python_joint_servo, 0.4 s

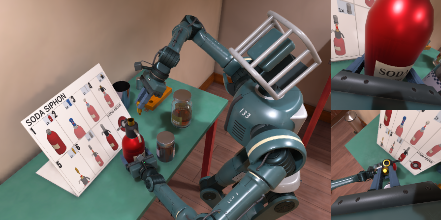R joints 124 31 -96 106 93 -72 -125, 489 -46 1156, 53 22 -82, 39 -92 1, 17. L joints 58 33 -88 90 -139 -6 21, 531 -41 880, 45 -88 -17, -89 -46 0, 93. Torso joints 370. Base. Camera 425 846 1914, -3 -75 -66, -100 4 0
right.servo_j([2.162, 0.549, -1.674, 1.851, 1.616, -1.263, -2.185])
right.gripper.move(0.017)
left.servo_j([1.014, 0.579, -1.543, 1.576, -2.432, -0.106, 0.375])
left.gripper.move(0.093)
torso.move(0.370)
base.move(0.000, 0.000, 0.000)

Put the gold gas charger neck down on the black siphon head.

right.servo_j([2.155, 0.541, -1.676, 1.836, 1.611, -1.259, -2.191])
right.gripper.move(0.009)
left.servo_j([1.019, 0.580, -1.548, 1.577, -2.430, -0.102, 0.378])
left.gripper.move(0.076)
